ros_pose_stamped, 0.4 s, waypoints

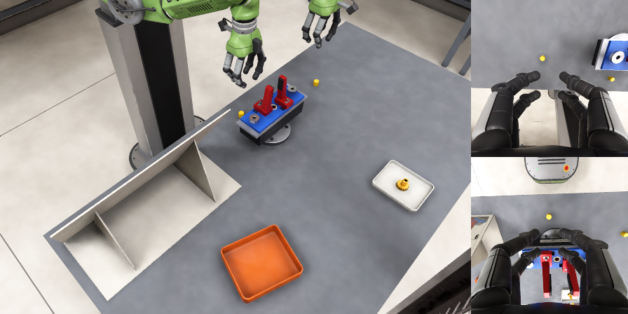R 418 -32 164, 3 1 -100, 0 100 1, 29, tips 18 -22 147, 18 23 147, -18 23 147, -18 -22 147. L 473 224 190, 0 0 -100, 1 -100 0, 29, tips 18 23 147, 18 -23 147, -18 -23 146, -18 23 147. Base. Camera 948 -607 828, -42 43 -80, 71 70 1
right_pose: {position: {x: 0.4178, y: -0.0316, z: 0.1642}, orientation: {x: 0.001, y: 1.000, z: 0.003, w: 0.017}}
right_gripper: {position: 0.0293}
right_thumb: {thumb_x: 0.0185, thumb_y: -0.0224, thumb_z: 0.1467}
right_index: {index_x: 0.0184, index_y: 0.0229, index_z: 0.1467}
right_middle: {middle_x: -0.0184, middle_y: 0.0225, middle_z: 0.1465}
right_ring: {ring_x: -0.0184, ring_y: -0.0224, ring_z: 0.1466}
left_pose: {position: {x: 0.4728, y: 0.2237, z: 0.1904}, orientation: {x: -1.000, y: -0.003, z: 0.001, w: 0.001}}
left_gripper: {position: 0.0294}
left_thumb: {thumb_x: 0.0184, thumb_y: 0.0228, thumb_z: 0.1469}
left_index: {index_x: 0.0184, index_y: -0.0226, index_z: 0.1468}
left_middle: {middle_x: -0.0184, middle_y: -0.0229, middle_z: 0.1465}
left_ring: {ring_x: -0.0184, ring_y: 0.0229, ring_z: 0.1467}
base: {forward: 0.0000, left: 0.0000, turn_left: 0.000}

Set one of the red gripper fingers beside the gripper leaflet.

right_pose: {position: {x: 0.4877, y: -0.0342, z: 0.2169}, orientation: {x: 0.001, y: 1.000, z: -0.001, w: 0.004}}
right_thumb: {thumb_x: 0.0185, thumb_y: -0.0229, thumb_z: 0.1468}
right_index: {index_x: 0.0184, index_y: 0.0236, index_z: 0.1465}
right_middle: {middle_x: -0.0184, middle_y: 0.0228, middle_z: 0.1468}
right_ring: {ring_x: -0.0184, ring_y: -0.0231, ring_z: 0.1464}
left_pose: {position: {x: 0.4729, y: 0.2236, z: 0.1903}, orientation: {x: -1.000, y: -0.003, z: 0.001, w: 0.001}}
left_thumb: {thumb_x: 0.0184, thumb_y: 0.0223, thumb_z: 0.1471}
left_index: {index_x: 0.0184, index_y: -0.0231, index_z: 0.1467}
left_middle: {middle_x: -0.0184, middle_y: -0.0230, middle_z: 0.1464}
left_ring: {ring_x: -0.0184, ring_y: 0.0229, ring_z: 0.1466}
base: {forward: 0.0001, left: -0.0001, turn_left: 0.000}
